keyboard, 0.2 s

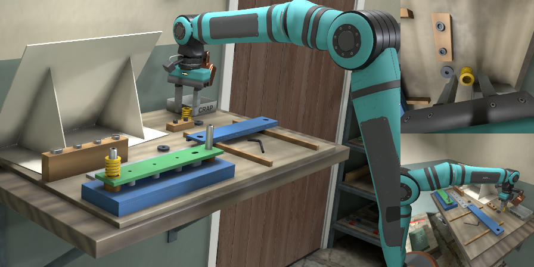R -7 447 1688, 0 100 0, -89 0 46, 43. Base. Camera 493, 2 29 96, 100 -7 0

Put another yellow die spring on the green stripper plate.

> d1 f3
